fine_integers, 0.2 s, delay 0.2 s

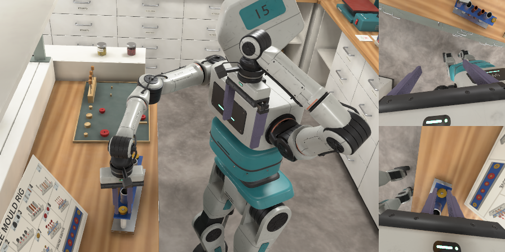R 544 56 104, 0 0 -100, 95 -31 0, 29. L 252 215 455, 0 0 -100, 0 -100 0, 128. Base. Camera 870 970 1169, -41 -69 -60, -88 47 7
54354,5603,10409,-25456,-18403,-55,2870,25204,21517,45471,31399,7,-3,12800,0,0,0

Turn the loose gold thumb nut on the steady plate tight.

54376,5613,10427,-25734,-18015,-51,3870,25211,21548,45444,31399,9,-1,12800,-1,-1,3
